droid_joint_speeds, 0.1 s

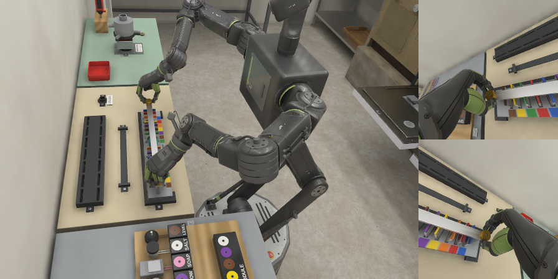R joints 102 62 -118 129 -136 73 -84, 438 -255 96, 1 0 -100, 96 -29 1, 20, tips 15 29 124, 24 64 125, 7 63 125, -10 43 56, -22 41 51. L joints 102 42 -117 121 -131 75 -75, 473 172 95, 1 0 -100, -96 -28 -1, 18, tips 17 -31 124, 24 -64 125, 6 -64 125, -10 -40 60, -21 -40 54. Torso joints 443. Base. Camera 594 897 947, -27 -69 -67, -96 28 9

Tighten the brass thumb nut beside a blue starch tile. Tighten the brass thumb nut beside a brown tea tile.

[0.00, 0.00, 0.00, 0.00, 0.00, 0.00, 0.00, 0.95, 0.000, 0.000, 0.000, 0.000, 0.000, 0.000, 0.000, 0.000, 0.000, 0.000, 0.000, 0.000, 0.000, 0.000, 0.000, 0.07, 0.30, -0.10, 0.05, -0.12, -0.69, -0.90, 0.96, -0.008, 0.016, 0.011, 0.001, -0.010, 0.005, 0.001, -0.012, 0.010, 0.000, 0.000, 0.000, -0.002, -0.006, -0.013, 0.000, 0.000, 0.000, 0.00]
